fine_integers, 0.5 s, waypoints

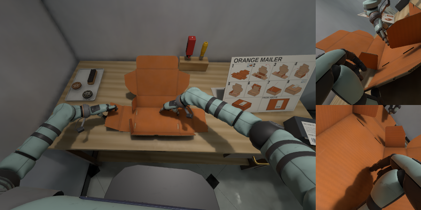R 477 -14 11, 4 1 -100, 11 99 1, 62, tips 13 -13 102, 13 87 104, 5 36 63. L 426 276 52, 24 -40 -89, -46 76 -46, 25, tips 15 -14 90, 13 -66 91, 5 -37 62. Base. Head 5 52. Camera 103 8 654, 55 5 -83, 9 -100 -1
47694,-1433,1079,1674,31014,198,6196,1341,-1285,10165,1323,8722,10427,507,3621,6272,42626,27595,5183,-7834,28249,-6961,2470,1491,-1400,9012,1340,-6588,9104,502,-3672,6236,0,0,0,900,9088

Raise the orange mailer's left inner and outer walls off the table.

47517,-1656,-259,1733,31044,232,4708,1641,-585,10255,1390,7367,10719,509,3620,6262,42986,24356,9405,-7380,27883,-8260,2552,1257,-1279,9016,1333,-6614,9116,549,-3673,6236,6,-9,-4,874,9064
